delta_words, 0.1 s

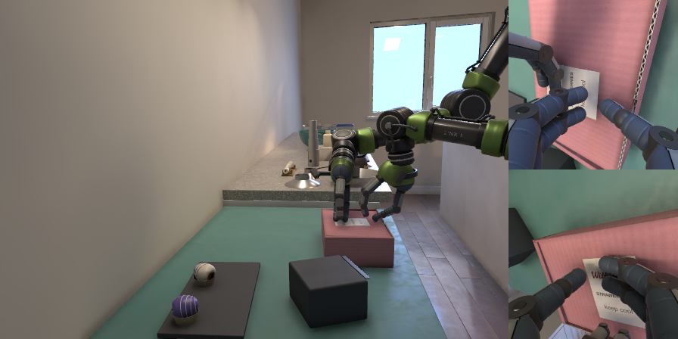R 209 300 934, -15 87 -48, 24 50 83, 13, tips 0 -16 145, 12 14 147, -12 15 146. L 289 297 931, -51 86 8, 85 51 -12, 12, tips 0 15 145, 12 -14 146, -12 -14 147. Base. Camera 394, -1 18 98, 100 4 0

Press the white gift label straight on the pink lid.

R right 1 down 6 tipaway 0 open 11t500500501i500512503m500509503 L left 2 down 1 open 1t500501501i500500500m500499500 B500500500
